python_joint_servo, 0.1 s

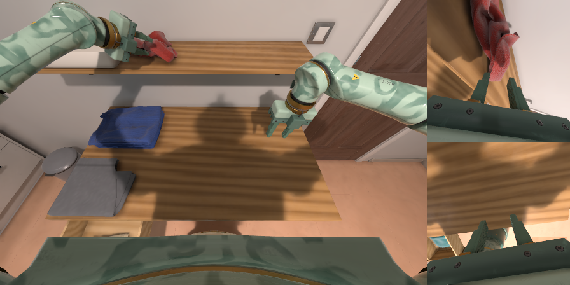R joints 78 50 -81 110 -130 105 25, 431 -212 1072, 1 9 -100, 2 -100 -9, 45. L joints 84 47 -73 82 87 -47 -86, 683 230 1237, 76 -40 -51, 29 -50 82, 34. Torso joints 447. Base. Head 0 54. Camera 107 0 1474, 58 0 -81, 0 -100 0
right.servo_j([1.367, 0.875, -1.405, 1.914, -2.268, 1.828, 0.431])
right.gripper.move(0.045)
left.servo_j([1.469, 0.812, -1.277, 1.431, 1.517, -0.828, -1.505])
left.gripper.move(0.034)
torso.move(0.447)
base.move(0.000, 0.000, 0.000)
head.move(-0.001, 0.950)

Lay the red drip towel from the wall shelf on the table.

right.servo_j([1.367, 0.874, -1.406, 1.913, -2.268, 1.828, 0.430])
left.servo_j([1.418, 0.818, -1.244, 1.399, 1.560, -0.744, -1.508])
